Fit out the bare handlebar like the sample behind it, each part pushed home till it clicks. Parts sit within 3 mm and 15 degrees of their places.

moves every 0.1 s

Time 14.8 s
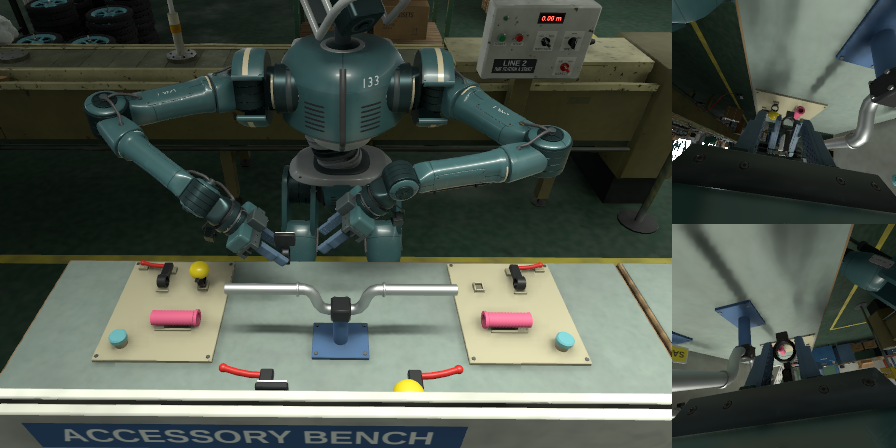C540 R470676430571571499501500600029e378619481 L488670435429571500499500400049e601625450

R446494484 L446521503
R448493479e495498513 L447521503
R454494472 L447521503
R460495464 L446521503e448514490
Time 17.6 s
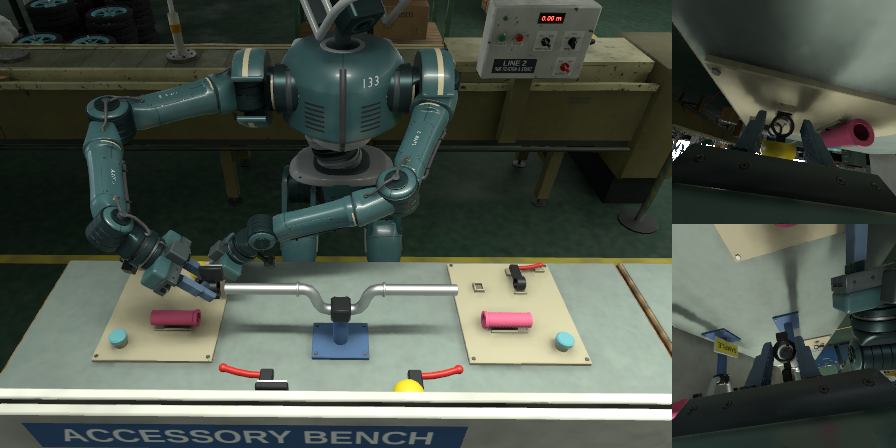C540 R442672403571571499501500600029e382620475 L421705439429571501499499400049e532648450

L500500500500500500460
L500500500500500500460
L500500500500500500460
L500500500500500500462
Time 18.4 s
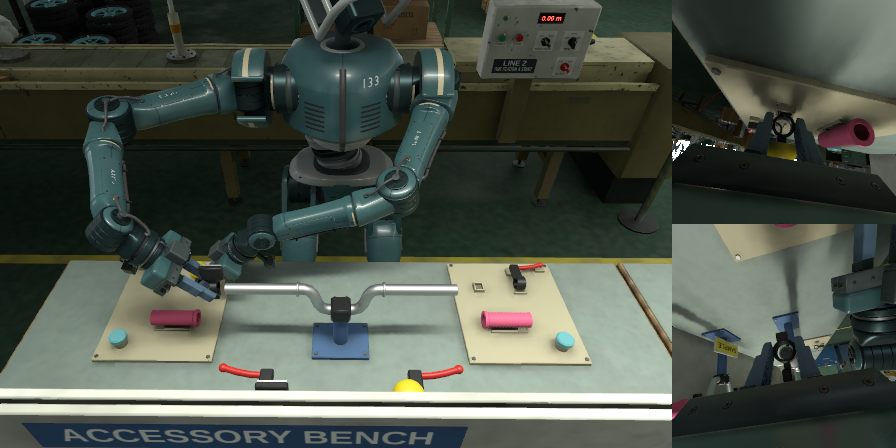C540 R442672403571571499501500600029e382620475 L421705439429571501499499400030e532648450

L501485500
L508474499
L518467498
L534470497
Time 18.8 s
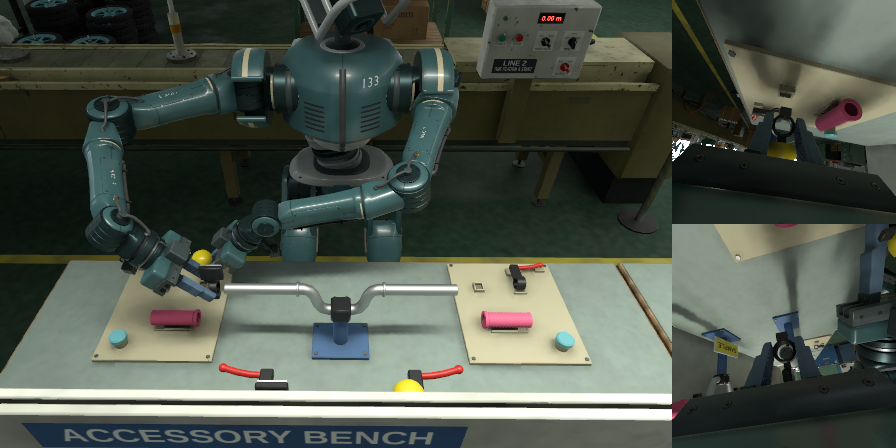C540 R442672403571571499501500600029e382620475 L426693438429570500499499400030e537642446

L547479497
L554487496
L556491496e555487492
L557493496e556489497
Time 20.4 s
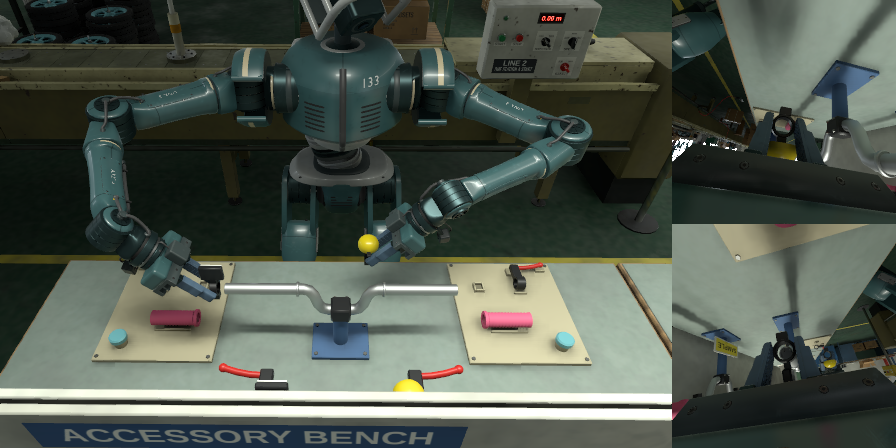C540 R442672403571571499501500600029e382620475 L519678432429570500499499400030e621629468

L556493491
L556493489501500500500
L555493487
L554493483
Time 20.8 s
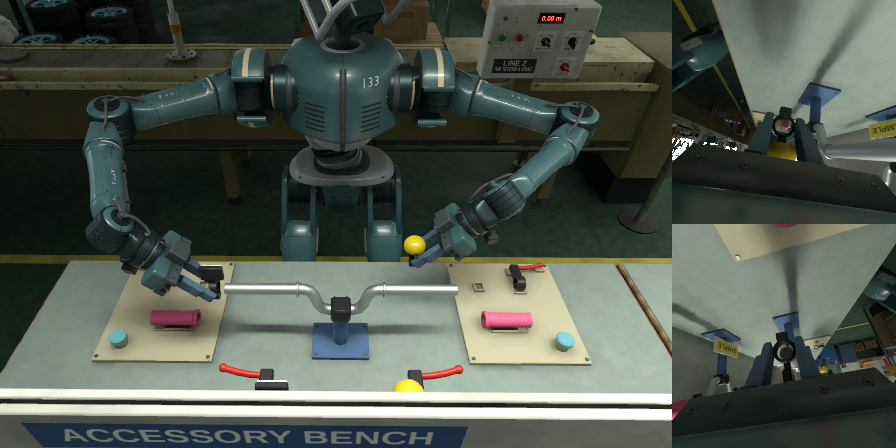C540 R442672403571571499501500600029e382620475 L543675427429570500499500400030e630628482

L552494479
L546495471
L539495463500500499500
L530496457e488497475
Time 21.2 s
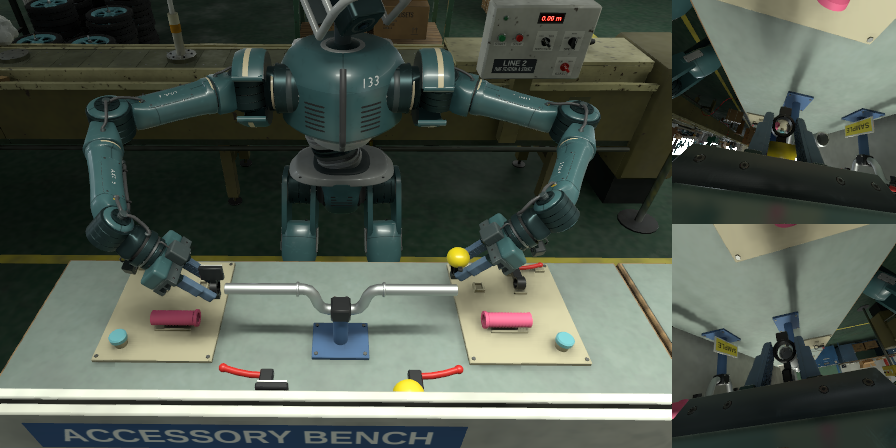C540 R442672403571571499501500600029e382620475 L560672416429570501499500400030e631627484

L521496457e485498472
L508498466
L497499478
L492500489
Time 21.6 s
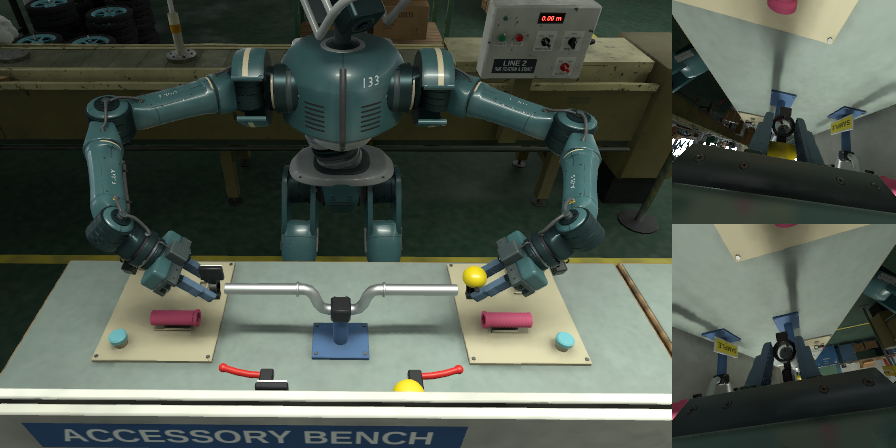C540 R442672403571571499501500600029e382619475 L564671401429571501499500400030e625627473

L493500496
L496500500
hold
hold
hold
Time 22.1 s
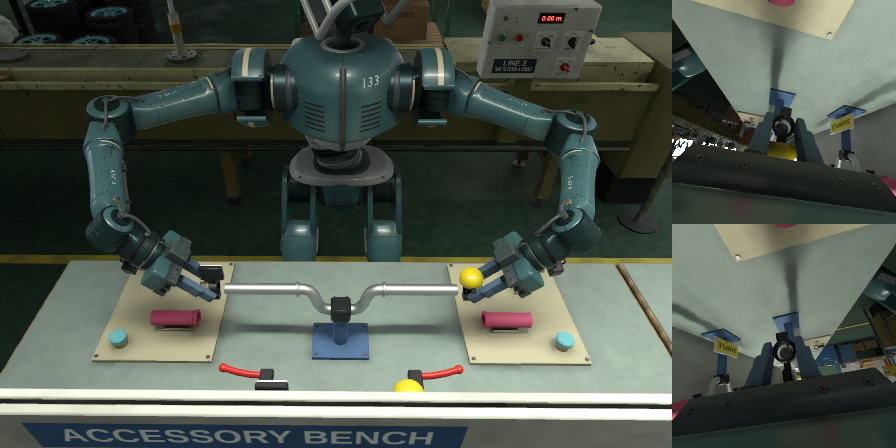C540 R442672403571571499501500600029e382619475 L562671401429571500499499400030e624627472

R505501500501499500500 L494501500
R510501499 L489501499499500501500
R512501499501500500500 L487501499
R512500499 L487501500
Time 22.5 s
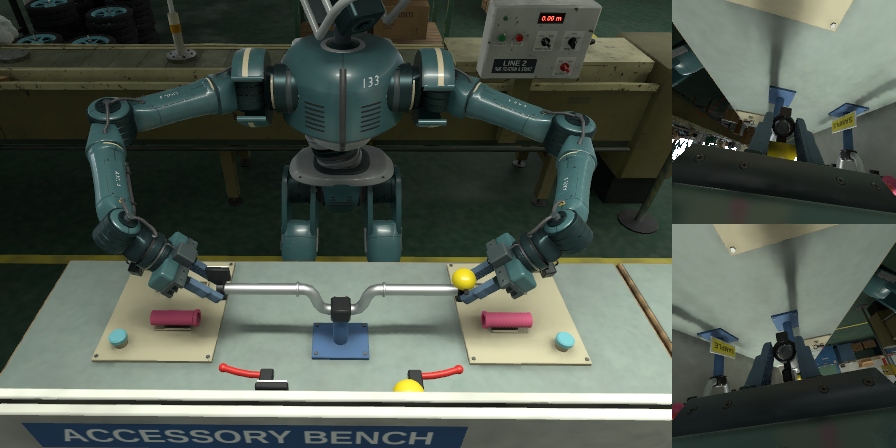C540 R445672403571571500501499600029e383620473 L558672401429570500499499400030e624628472

R517500500 L483500500499500500500
R522500500 L478500500
R529500500 L471500500
R534500499 L465500501
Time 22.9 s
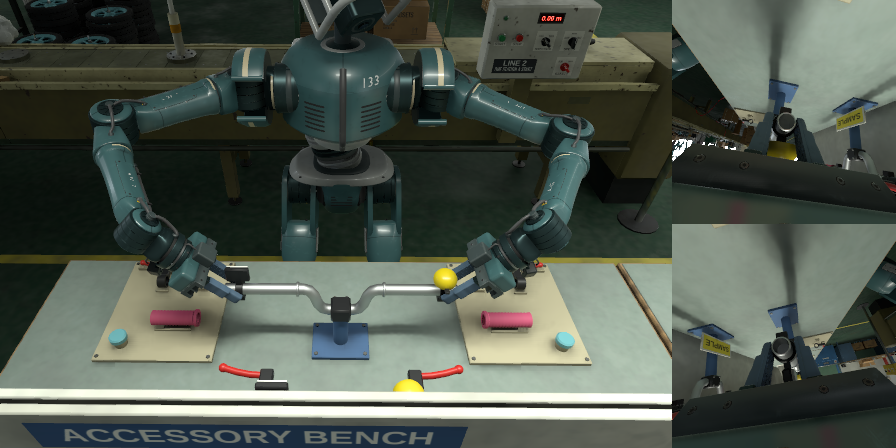C540 R456672403571571500500499600029e385619470 L548671401429570499499498400030e622628469

R537500499e512494486 L462500500
R537499499e513495485 L463500500e488497486
R537499499e513497486 L463500500
R536500500e515499484 L464500500
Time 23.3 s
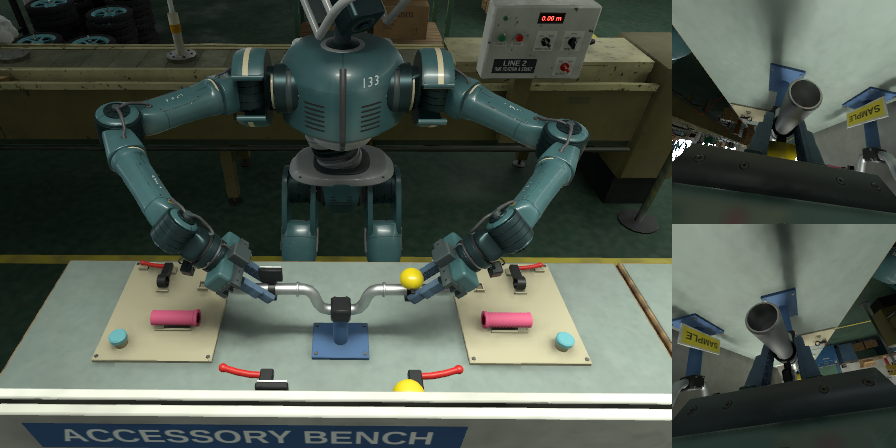C540 R471672402570571501500499600029e390618464 L532672401429570500499498400030e616628463

R531500500e514498486 L469500500
R524500500 L475500500
R518500500 L481500500
R514500499 L486500500
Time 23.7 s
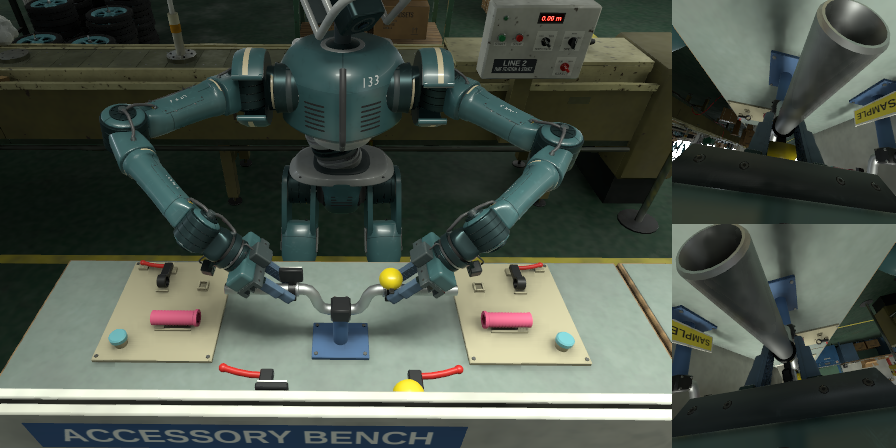C540 R479672402570572500501499600029e395617460 L524672401430571499499498400030e612627459

R516499500 L485500500
R516500500 L485500500
R512500500 L489500500
R506500500 L494500500
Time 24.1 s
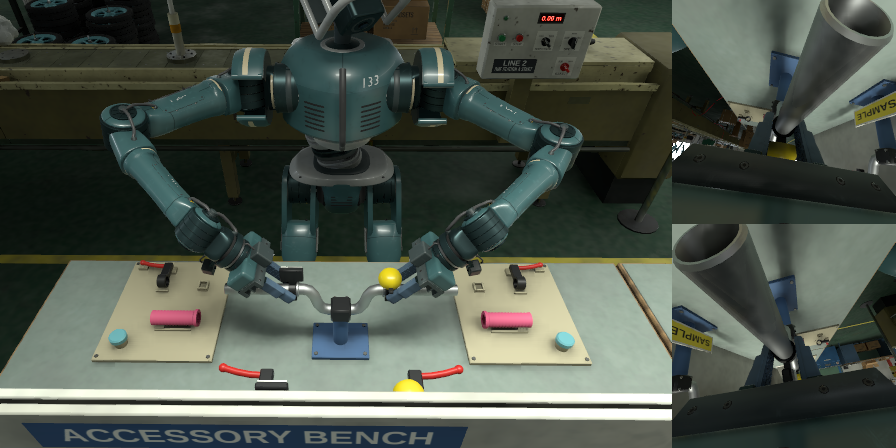C540 R479672402569572500501499600029e395617460 L524672401430572499499498400030e612627458

R502500500 L499500500
R498500500 L502500499
R497500500 L503500499
hold
hold
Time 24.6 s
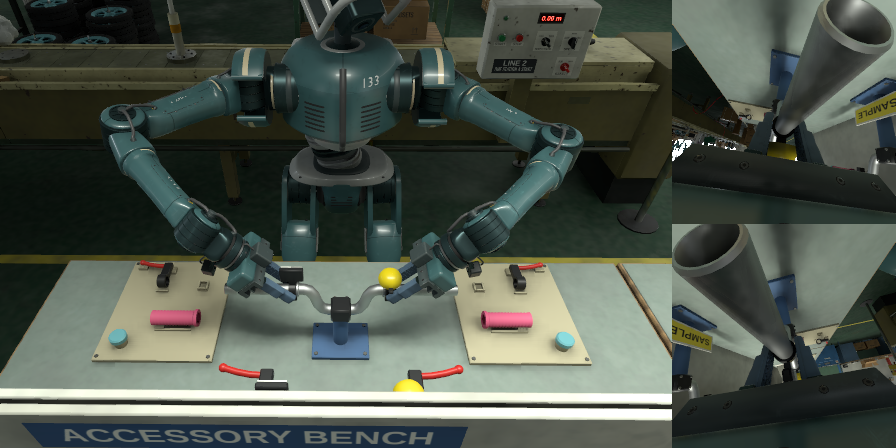C540 R479672402570571500501499600029e394617460 L524672401429570500499498400030e612628459

R498500500500499499516 L503500499500500500516
L502500499
R499500500
R500500500500500500500
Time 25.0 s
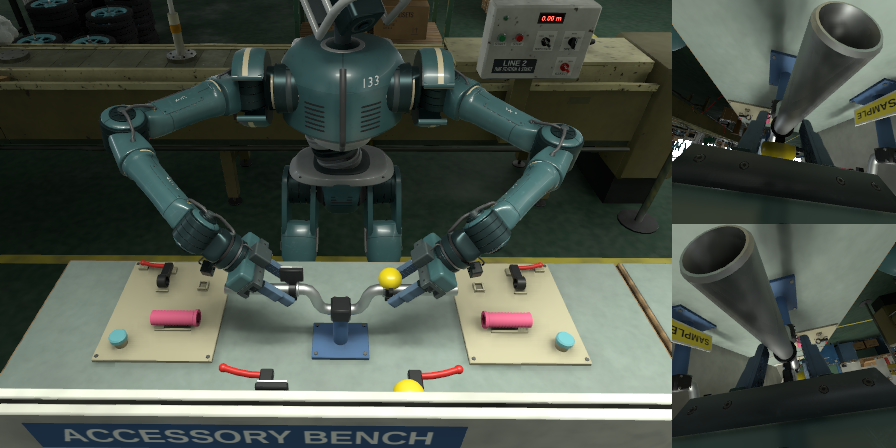C540 R479672402571571500500499600045e394618460 L525672401429570500499498400046e612628459

hold
hold
hold
hold
R495495500 L505495500
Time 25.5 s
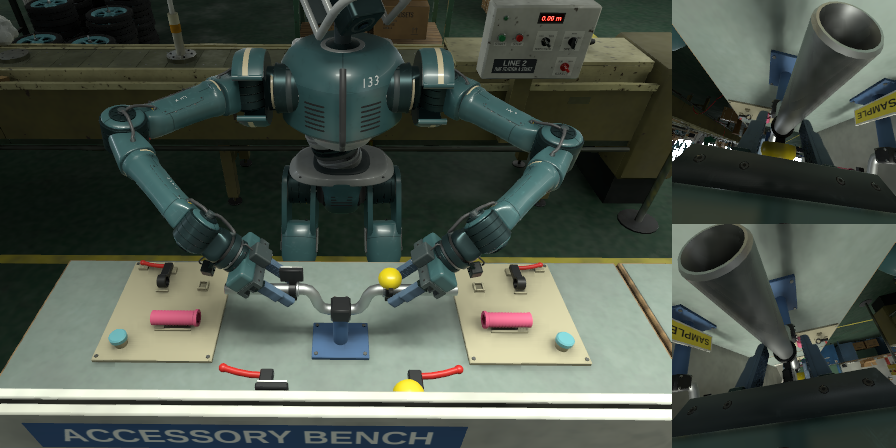C540 R479672402571571500500499600045e394618460 L525671401429570500499498400046e612628459

R489490500500499500500 L511490501
R480483502498497502500 L519483503498503499500
R474480506496493504496 L526480505496507497496
R470480510494489506500 L530481509494511494500
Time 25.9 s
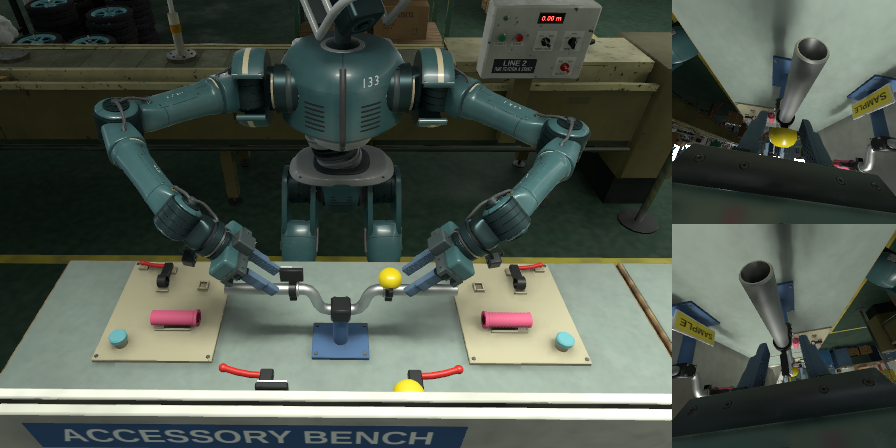C540 R470665404568573502494503600041e391615464 L534664403431572501492494400042e616625462

R469485514493486508500 L531485513493513492500
R469490518492485509500e488489516 L532490517492515491500
R470494521492485508500e487490518 L531494520492515491500
R470499522492485508500 L531498521492515492500
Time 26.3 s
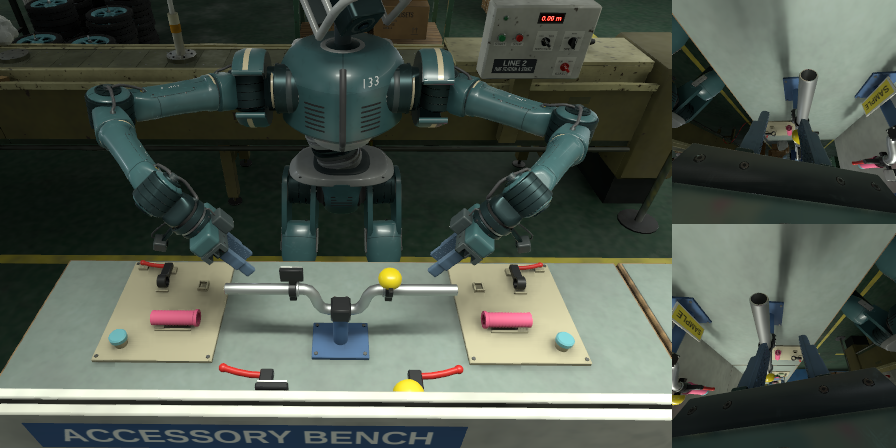C540 R458661410559581506474512596041e385611470 L545661409440580505473486405042e621622468

R469502522492485509500 L531502521492515492500
R470507522492485509500 L531506521492516491500e513495519
R471509522492485509500 L530509521492516491500e513495520
R471512521492485509500 L529512520492515492500
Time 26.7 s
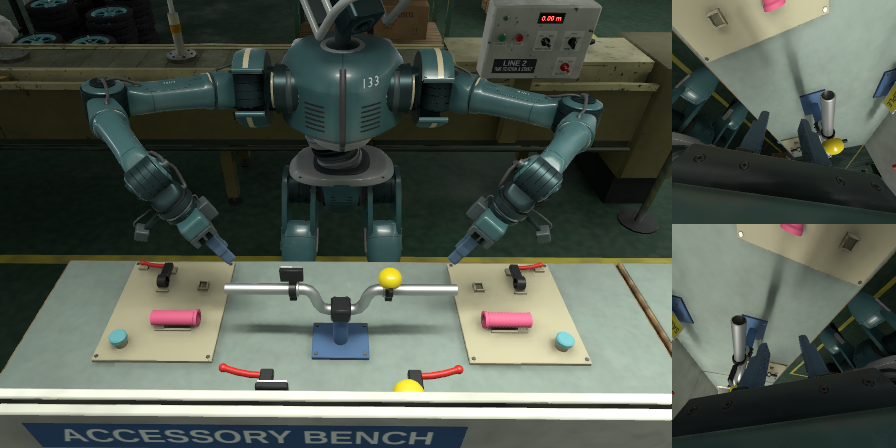C540 R444664421545589507450519585041e380611479 L560663419453588507448479417042e627620476

R471513520492485509500 L529513520492515492500
R471514520492484509500 L529514520492515491500
R472515520492484509500 L529515519492515491500
R472516520492485508500 L529516519492515492500
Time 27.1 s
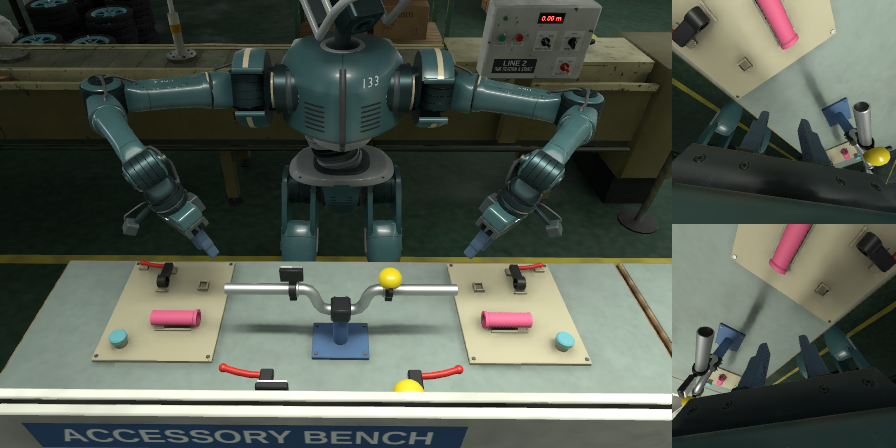C540 R434669428534594505432521571041e375614489 L570669426464593505431477431042e632621486

R472517519492485508500 L529517518492515492500
R472517519492485509500 L528517518492515491500
R473518518492485509500 L527517518492515491500
R474518518492485509500 L527517518492515492500
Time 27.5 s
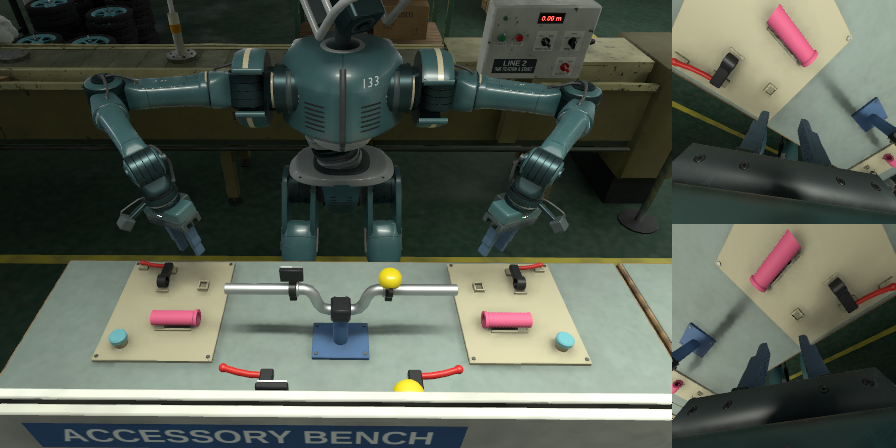C540 R420678437520598498415518549041e371618500 L584677435478598499414480453042e636622497

R473517518491485509500 L528517517492515492500
R473517518491485508500 L528518517492515491500
R473517518492485508500 L527517517492515491500
R474518518492485509500 L527517517492515492500
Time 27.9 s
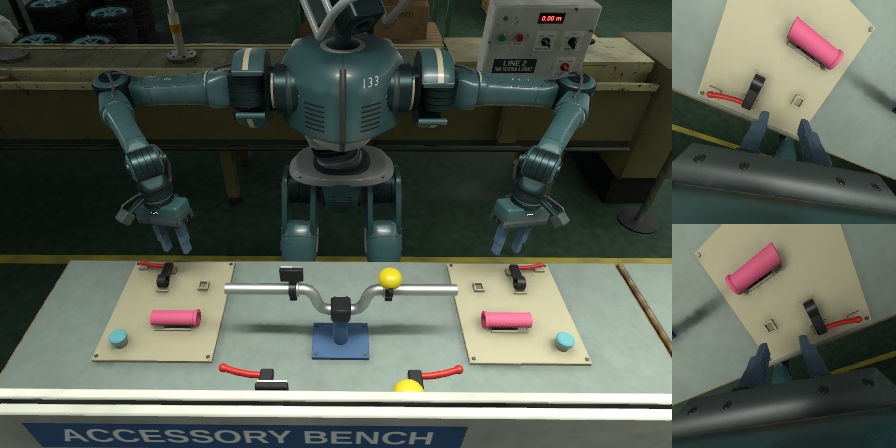C540 R410684443511599490405513529041e369623515 L594683441488599492405486473042e638622510

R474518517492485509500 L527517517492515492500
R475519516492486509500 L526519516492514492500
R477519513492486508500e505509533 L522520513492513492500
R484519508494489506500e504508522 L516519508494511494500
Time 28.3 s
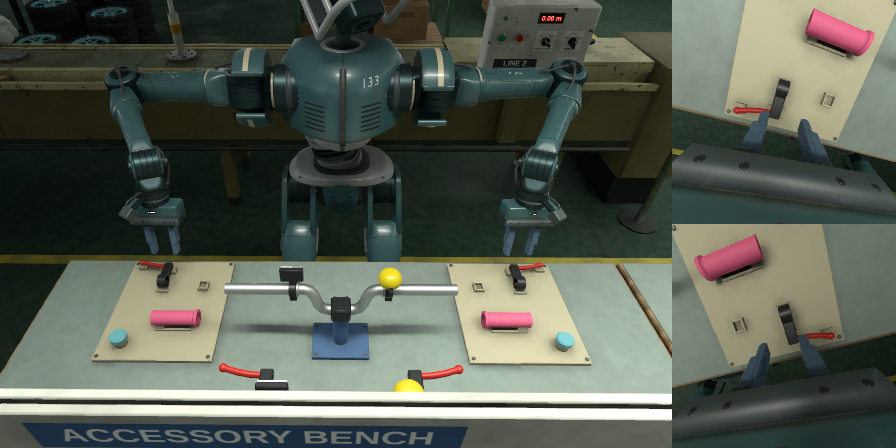C540 R399693450501598478400502505041e370626530 L605692448497598480400496496042e638621524

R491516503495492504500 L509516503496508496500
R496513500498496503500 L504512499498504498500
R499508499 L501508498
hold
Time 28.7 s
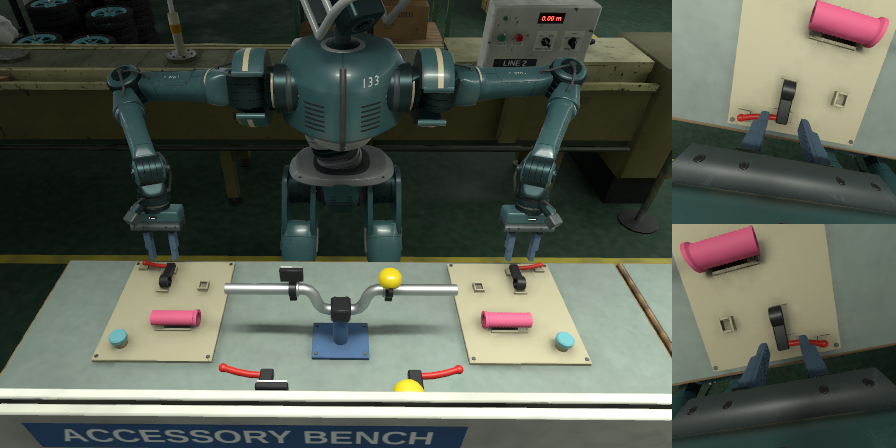C540 R397698451499597476400499500041e370627532 L607697448499597478400499502042e638620525

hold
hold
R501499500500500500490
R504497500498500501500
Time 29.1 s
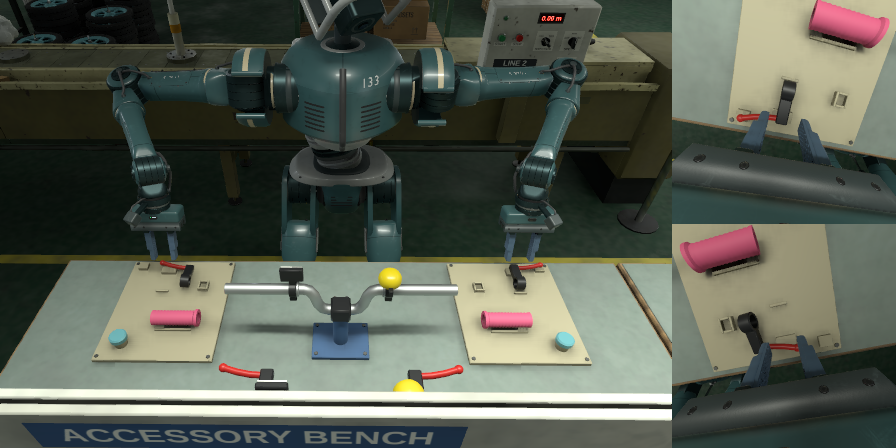C540 R398697450499597475400499500032e370627532 L607697448499597478400499502042e638620525

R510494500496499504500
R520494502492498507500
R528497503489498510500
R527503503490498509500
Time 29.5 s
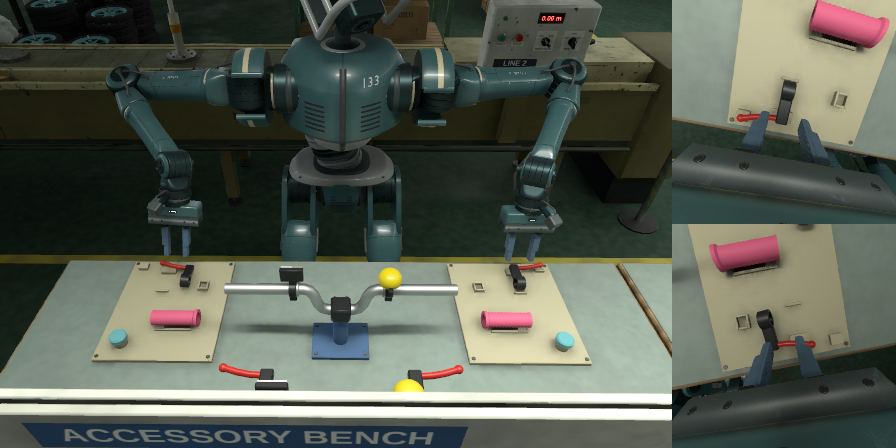C540 R407696451489592464401488499031e370626531 L607697448499597478400499502042e638620525

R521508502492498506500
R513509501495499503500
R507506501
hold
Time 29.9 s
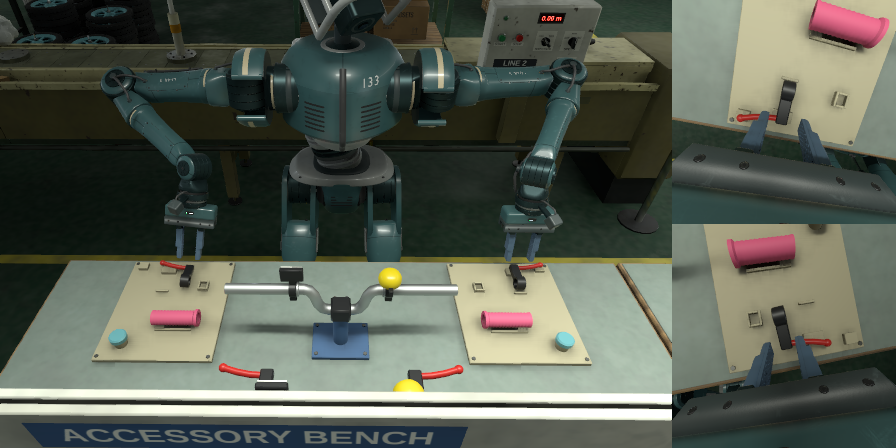C540 R411699452486590458401483498031e369625526 L607697448499597478400499502042e638620525

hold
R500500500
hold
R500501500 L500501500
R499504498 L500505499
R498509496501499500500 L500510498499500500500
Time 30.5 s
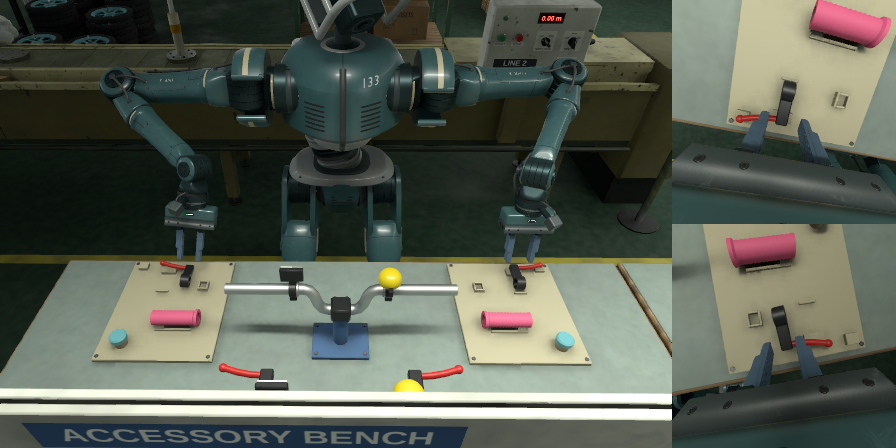C540 R411700451486590458401483498031e369625525 L607698448499597478400499502042e638620524

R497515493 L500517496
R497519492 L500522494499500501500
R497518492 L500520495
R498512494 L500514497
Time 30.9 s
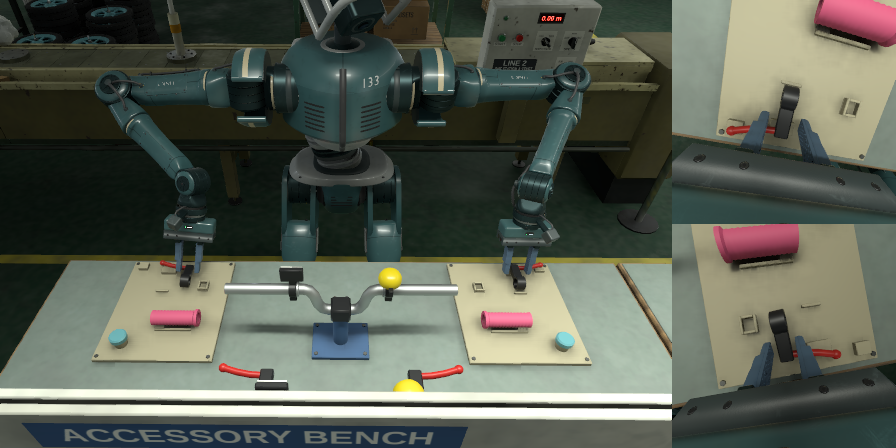C540 R410706448486590459401483497031e369625518 L607705446498597477400498502042e638621520

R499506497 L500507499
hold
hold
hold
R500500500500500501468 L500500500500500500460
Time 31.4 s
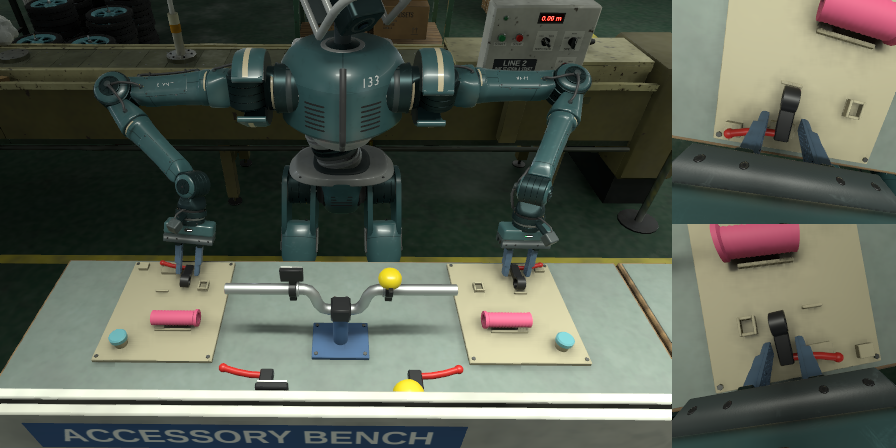C540 R410708448486590459401483497031e369625517 L607707445498597476400498502042e638622519

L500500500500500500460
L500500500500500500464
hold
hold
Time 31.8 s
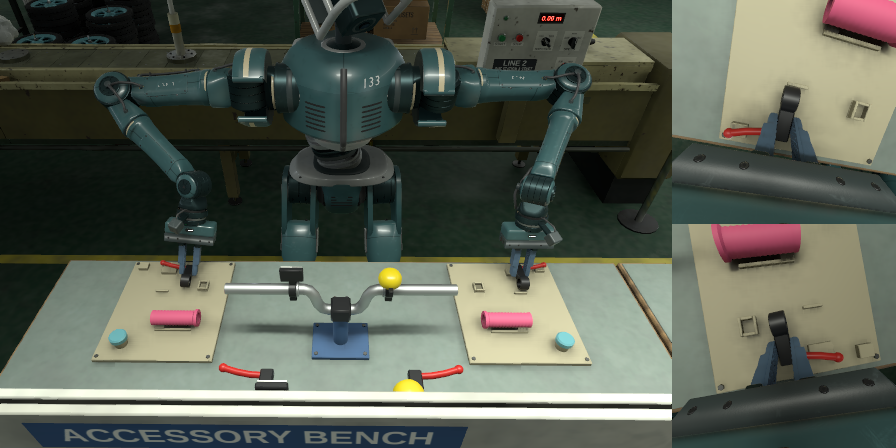C540 R410708448485590459402482497019e369625516 L609707445499597476400499501019e639621520

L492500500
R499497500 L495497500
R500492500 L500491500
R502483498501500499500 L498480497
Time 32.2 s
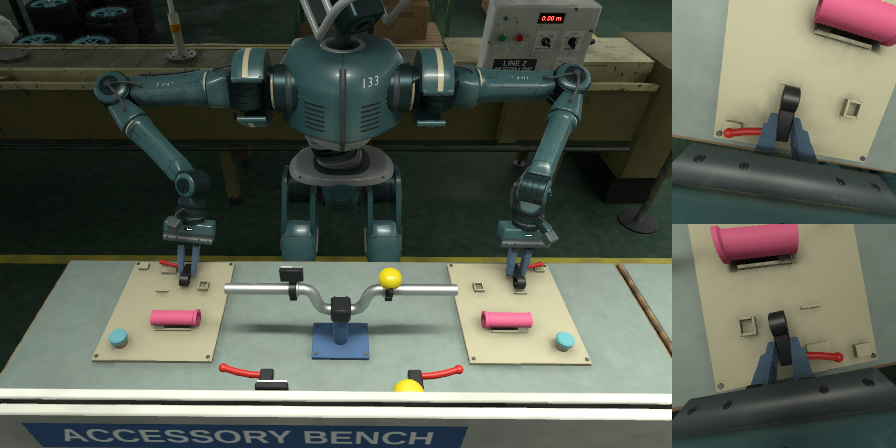C540 R410706448485590459402483498019e369625517 L607706445498597477400498502019e638621520

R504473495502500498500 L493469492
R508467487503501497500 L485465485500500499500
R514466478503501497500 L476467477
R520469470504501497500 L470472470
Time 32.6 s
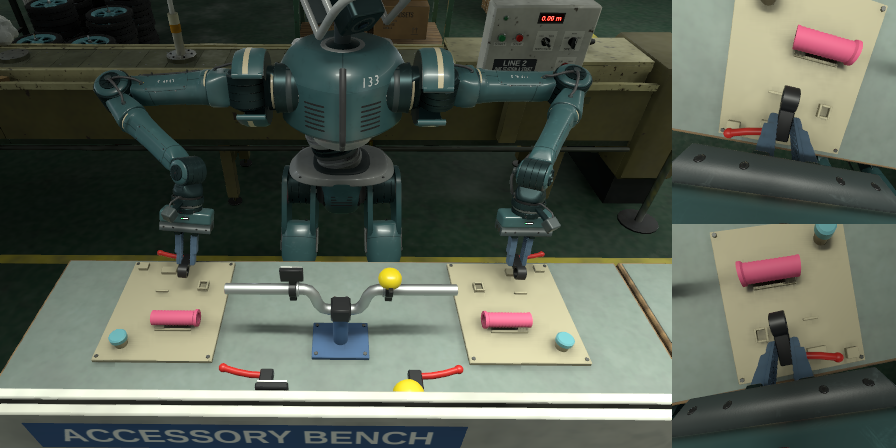C540 R412696444488592462401486498019e369623515 L602694441498597476400499502019e638622516

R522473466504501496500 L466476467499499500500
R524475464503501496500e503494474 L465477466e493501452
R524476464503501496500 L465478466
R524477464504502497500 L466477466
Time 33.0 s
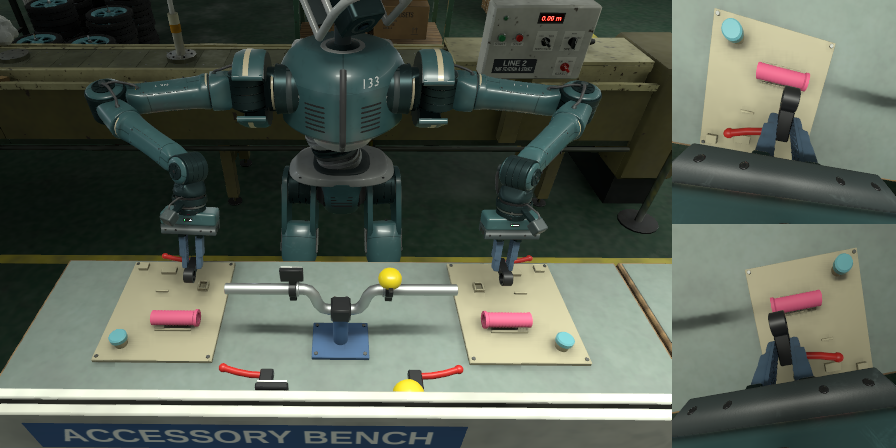C540 R423683429493594468400493498019e372621497 L586682426499597476400499501019e636622496

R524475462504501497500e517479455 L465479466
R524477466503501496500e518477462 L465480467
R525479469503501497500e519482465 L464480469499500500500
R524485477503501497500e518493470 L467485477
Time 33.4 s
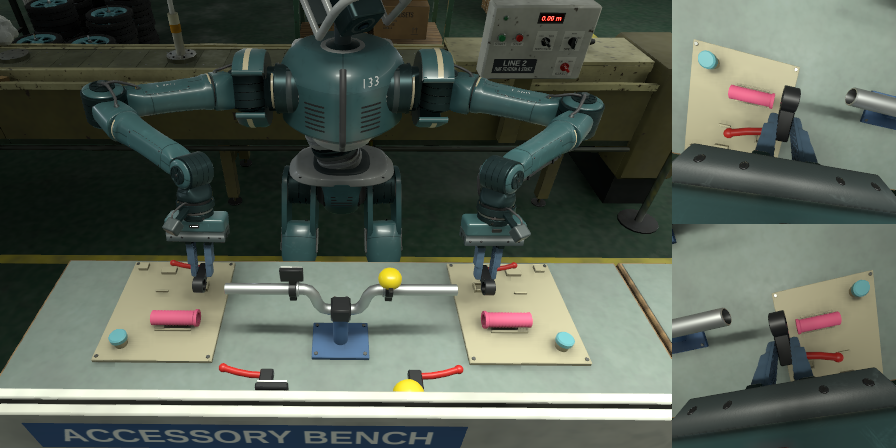C540 R433673414497596473400497500019e379613479 L572674412499597476400499501019e627620477

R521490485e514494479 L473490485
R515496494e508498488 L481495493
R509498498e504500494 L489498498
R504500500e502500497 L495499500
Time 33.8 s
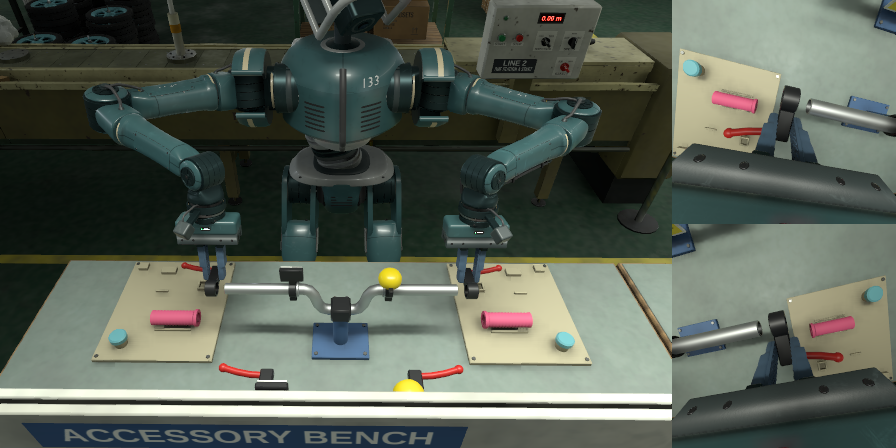C540 R440671410499597474400499500019e384612473 L563671408499597475400499501019e622618469

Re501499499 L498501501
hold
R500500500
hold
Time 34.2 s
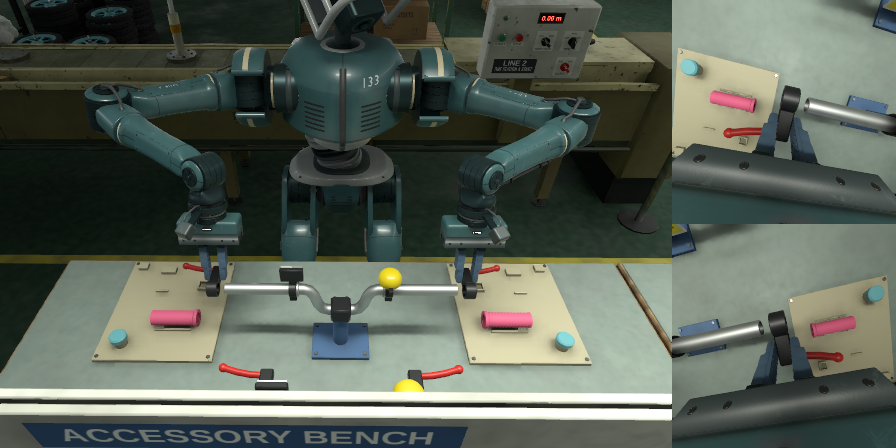C540 R441671410499597474400499500019e384612473 L562671408499597475400499501019e622618469

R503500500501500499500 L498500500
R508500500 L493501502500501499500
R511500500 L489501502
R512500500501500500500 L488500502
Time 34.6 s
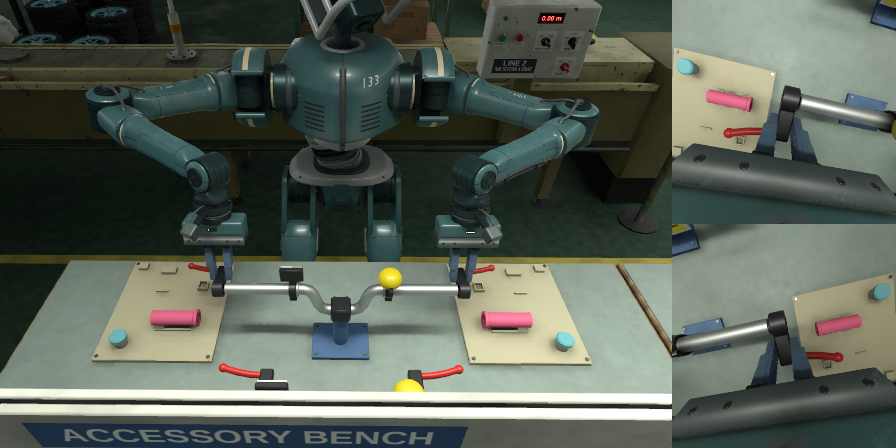C540 R444671410500597475400500500019e385612471 L559671409500597475400500502019e621618467

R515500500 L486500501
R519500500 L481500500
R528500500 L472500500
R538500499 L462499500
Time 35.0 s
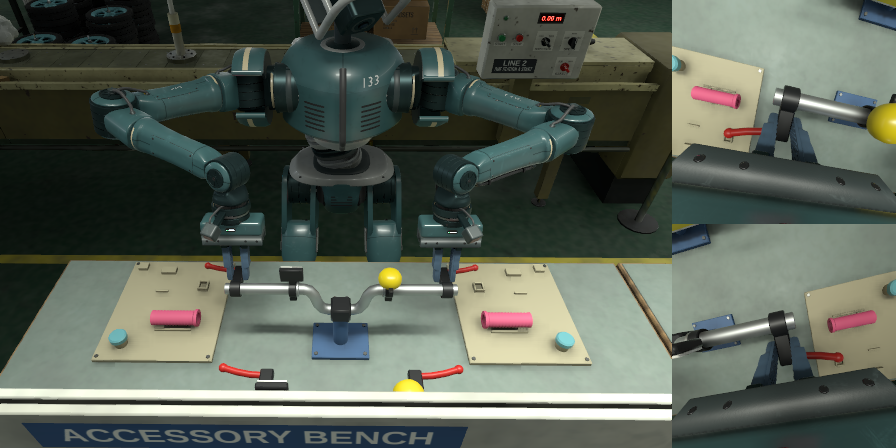C540 R452671410500597476400500500019e390611465 L552671409500597476400500502019e616618462

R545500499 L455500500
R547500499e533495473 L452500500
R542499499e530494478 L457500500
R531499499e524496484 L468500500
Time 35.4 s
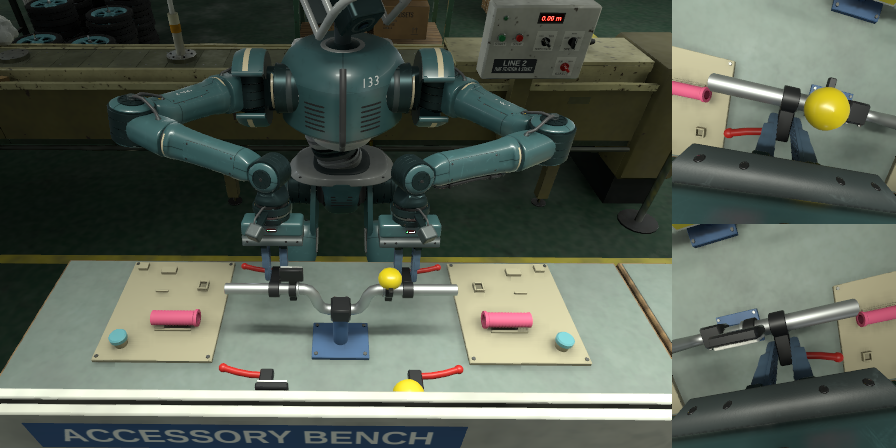C540 R472671410499597476400499500019e403609454 L532671409500597476400500502019e603618451

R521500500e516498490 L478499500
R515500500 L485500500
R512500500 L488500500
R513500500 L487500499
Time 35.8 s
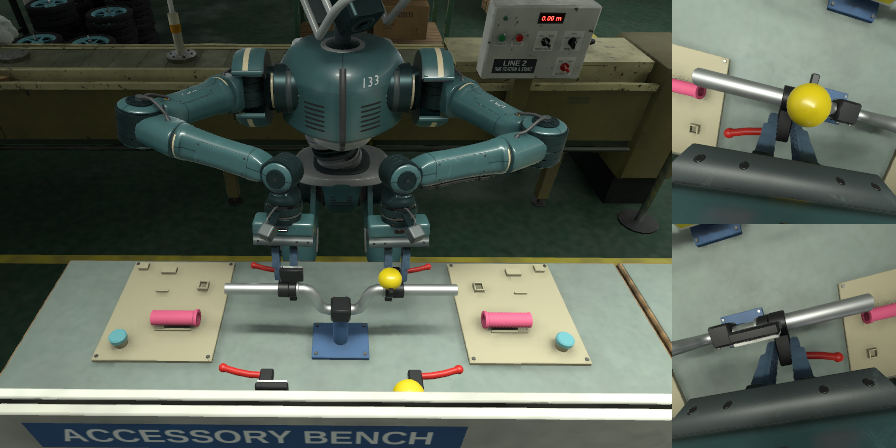C540 R475671410497597476400497502019e407608452 L529671409502597476400502500019e598618449

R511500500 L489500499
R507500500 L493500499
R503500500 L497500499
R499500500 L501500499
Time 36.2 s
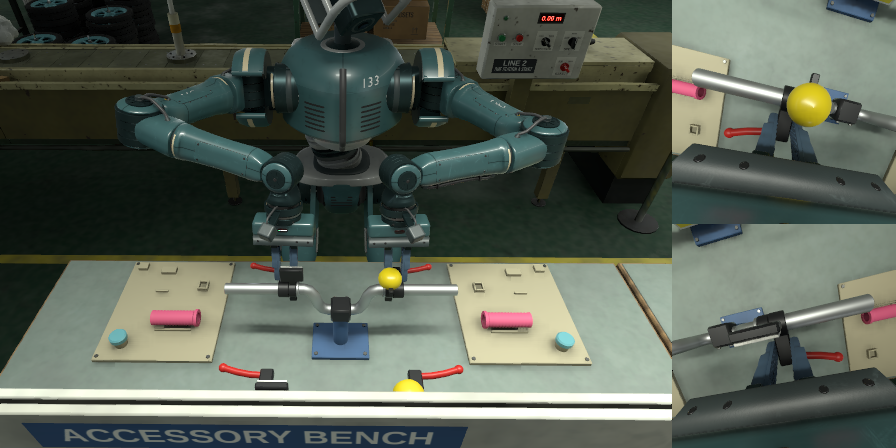C540 R475671410498597476400498501019e407608452 L529671409501597476400502501019e598618449

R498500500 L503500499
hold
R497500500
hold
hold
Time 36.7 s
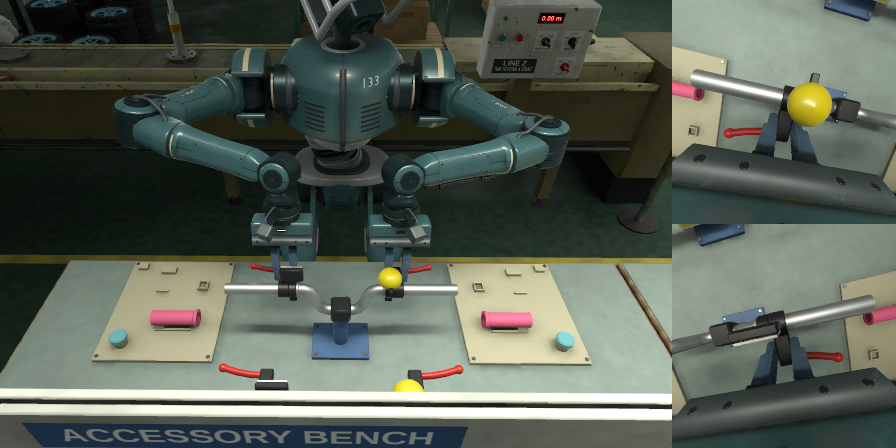C540 R475671410499597476400499501019e406609452 L529671409500597476400500502019e599618449

R498500500500500500516 L502500499500500500516
R499500500 L501500499
hold
hold
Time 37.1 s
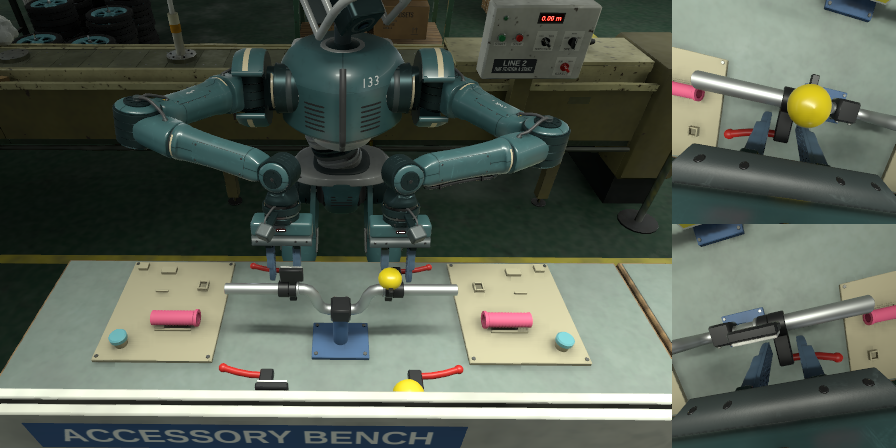C540 R475671410499597476400499501035e406609452 L529671409500597476400500502035e599618449

hold
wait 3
R500493502 L500493502
R499485504500501499500 L501485504500499500500
R495477507500504499500 L505477508500495501500
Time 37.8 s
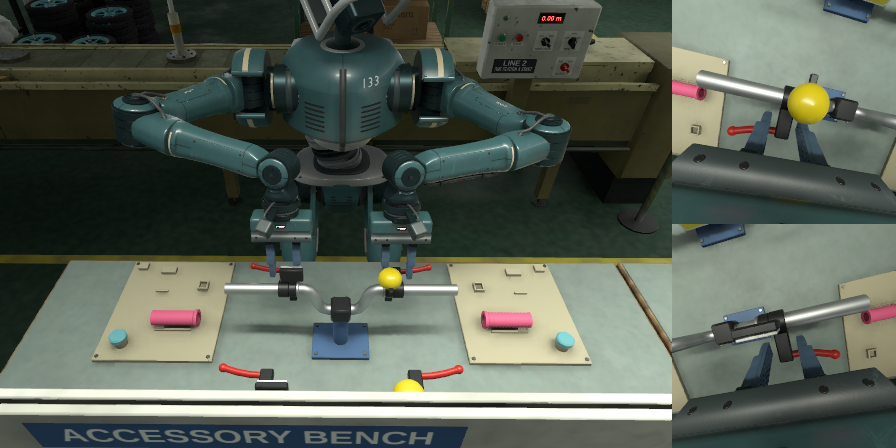C540 R474668411500597476400500501035e405607453 L529668410500597476400500501035e600617449

R489476510501508499519 L510474511501491501519
R481482512502514499500 L518479513502486502500
R474492512502518498500 L524488514502483502500
R471500511502519497500 L528496514502481502500
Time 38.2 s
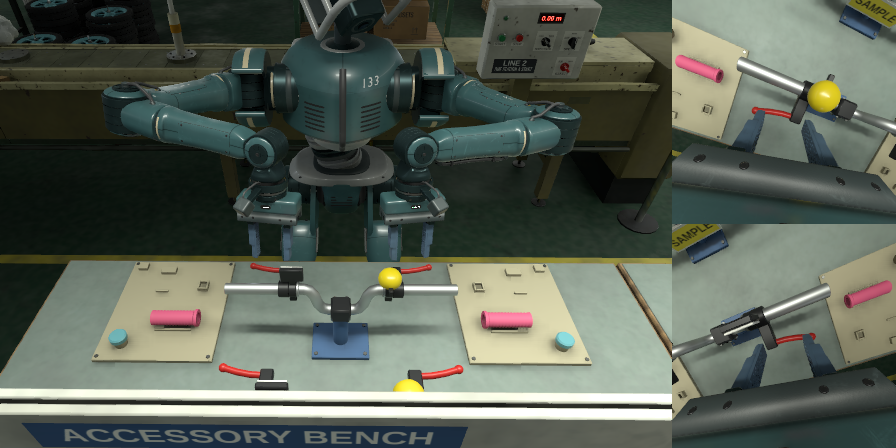C540 R469661415498597478401501516051e400605458 L534661414501597477401498486052e605613453

R470505511503519497500 L530500513502480502500
R469509510503520498500 L530504511502480502500
R470510509503520498500e482504517 L530508509503481502500
R470510508503520498500e482504518 L530511506503481503500
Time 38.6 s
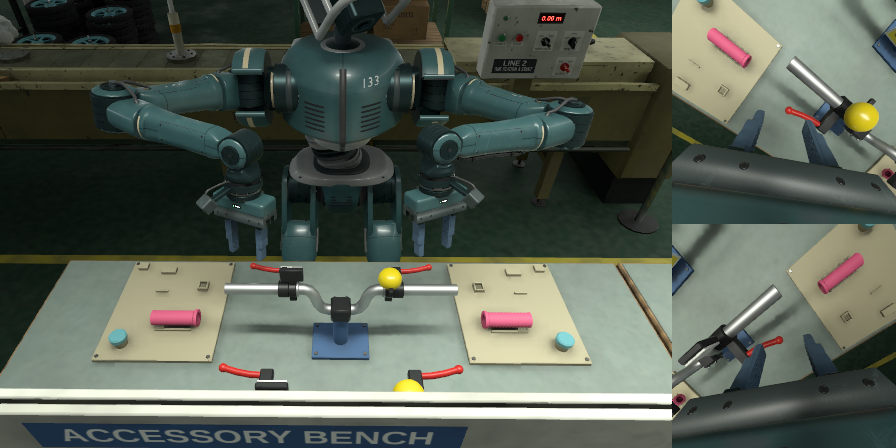C540 R454664419496598483411504546054e391607465 L548661420504598482410496456054e614615461

R471510508503520498500e483506518 L530513504503480503500
R471513507503519498500e484507518 L529516501502480502500
R471514504502519498500e486507517 L527518498502481502500
R472515501502520498500e487510515 L525519496502481502500
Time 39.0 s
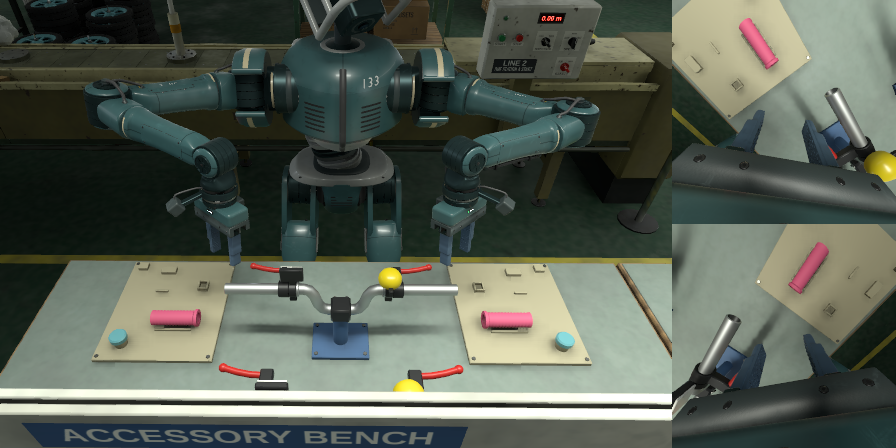C540 R442669422495599488428505569054e384610473 L560668420505599486427494432054e621618468

R473517500502520498500e490509513 L524520495503480502500
R475519497502519498500e492510510 L523521493502480502500
R477520494502519498500e495508507 L522522491502481502500
R479522491503520497500 L521522490502481502500
